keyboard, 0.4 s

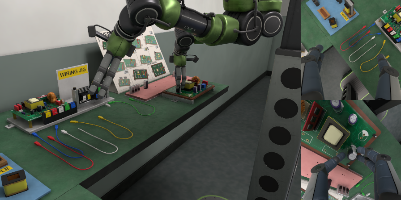R 135 352 1092, 2 100 -6, 11 -7 -99, 27, tips 0 -22 145, 12 23 147, -12 22 146. L -135 204 629, -48 87 -14, -18 6 98, 126, tips 0 75 145, 12 -74 147, -12 -74 147. Base. Camera 418, 1 37 93, 100 -1 0

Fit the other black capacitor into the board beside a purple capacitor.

R> a18 r24 w11 e1
